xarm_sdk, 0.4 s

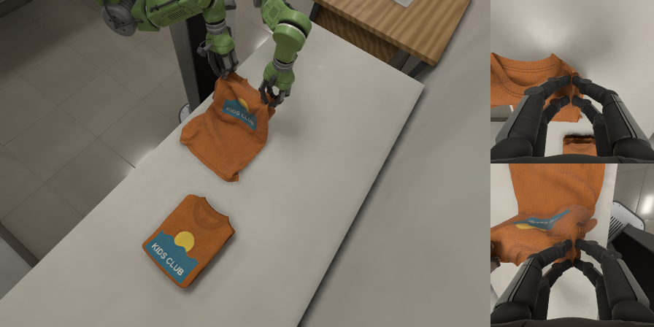R 231 11 979, 22 11 -97, -79 -56 -24, 1, tips 18 -6 148, 18 11 148, -18 8 148, -18 -7 147. L 382 136 979, 4 -2 -100, 81 58 2, 0, tips 19 6 148, 18 -9 148, -18 -10 148, -18 6 148. Base. Camera 810 -150 1622, -33 18 -93, 30 95 8
right.set_servo_cartesian([231.2, 11.0, 979.0, -165.9, -1.9, -55.0])
right.set_gripper_position(6)
right.move_thumb(18.0, -5.9, 147.8)
right.move_index(18.4, 11.0, 147.8)
right.move_middle(-18.4, 8.0, 147.9)
right.move_ring(-18.4, -7.4, 147.4)
left.set_servo_cartesian([382.3, 136.1, 978.9, 178.8, 1.9, 125.7])
left.set_gripper_position(0)
left.move_thumb(18.6, 5.9, 147.6)
left.move_index(18.4, -9.5, 147.9)
left.move_middle(-18.4, -10.1, 147.7)
left.move_ring(-18.4, 5.9, 148.2)
base.move(0.0, 0.0, 0.0)

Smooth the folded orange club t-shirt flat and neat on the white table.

right.set_servo_cartesian([221.5, 24.8, 960.8, -167.9, -0.1, -54.1])
right.set_gripper_position(0)
right.move_thumb(18.8, 24.0, 129.4)
right.move_index(18.4, -30.8, 120.6)
right.move_middle(-18.4, -31.5, 119.6)
right.move_ring(-18.4, 30.9, 120.4)
left.set_servo_cartesian([372.9, 149.4, 959.6, 179.8, 0.2, 125.7])
left.move_thumb(18.7, -23.0, 128.5)
left.move_index(18.4, 32.2, 119.4)
left.move_middle(-18.4, 30.9, 120.0)
left.move_ring(-18.4, -35.8, 118.2)
base.move(0.0, 0.1, 0.0)
